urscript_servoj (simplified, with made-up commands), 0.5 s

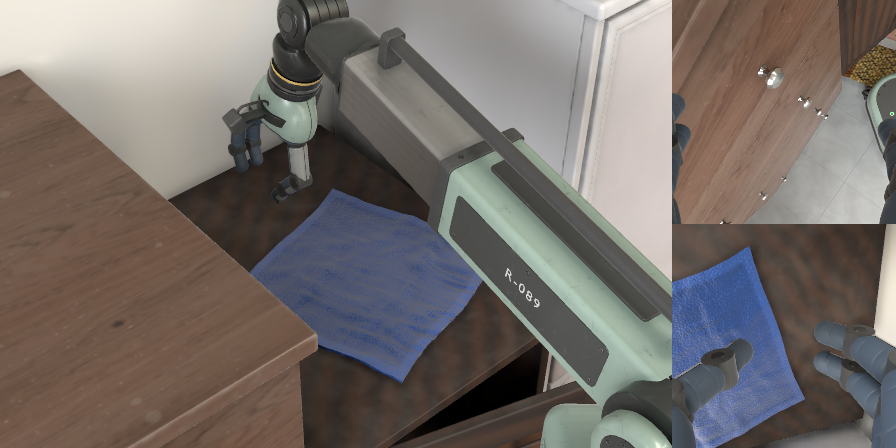R joints 53 100 143 9 -85 -7, 448 -645 1029, 27 -12 -95, 65 -71 27, 42, tips 0 -30 146, 12 28 146, -12 28 146. L joints -10 112 12 33 -96 -5, 475 -34 1135, 13 -56 -81, -90 28 -34, 126, tips 0 75 145, 12 -74 147, -12 -74 147. Torso joints 660. Camera 304 404 1866, 4 -75 -66, -100 -4 -2
right: servoj([0.9330, 1.7374, 0.143, 0.1527, -1.4754, -0.1199])
right: rq_move(171)
right: set_thumb([0.000, -0.030, 0.146])
right: set_index([0.012, 0.028, 0.146])
right: set_middle([-0.012, 0.028, 0.146])
left: servoj([-0.1662, 1.9624, 0.012, 0.5690, -1.6770, -0.0809])
left: rq_move(0)
left: set_thumb([0.000, 0.075, 0.145])
left: set_index([0.012, -0.074, 0.147])
left: set_middle([-0.012, -0.074, 0.147])
set_torso([0.660])

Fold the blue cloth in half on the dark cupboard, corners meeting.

right: servoj([0.9455, 1.5855, 0.225, 0.0600, -1.5418, -0.4163])
right: rq_move(170)
right: set_thumb([0.000, -0.030, 0.145])
right: set_index([0.012, 0.029, 0.146])
right: set_middle([-0.012, 0.029, 0.146])
